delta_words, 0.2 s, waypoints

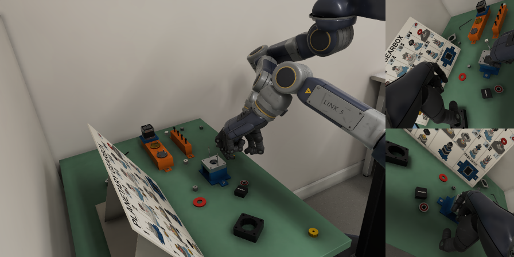R 98 545 804, 0 100 0, -89 0 -45, 25, tips 16 19 106, 16 75 108, 6 44 74, -10 40 66, -22 40 60. L 82 436 654, 0 100 0, 97 0 -22, 27, tips 16 -17 108, 16 -76 108, 6 -43 74, -10 -40 66, -21 -39 60. Base. Camera 607, -4 47 88, 100 9 0

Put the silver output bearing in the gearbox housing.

R left 15 up 16 away 17 ccw 5 close 1t500500500i500500500m500500500r500500500l500500500 L right 6 down 46 away 26 cw 7 close 3t500498499i500502499m500500501r500500500l500500500 B500500500
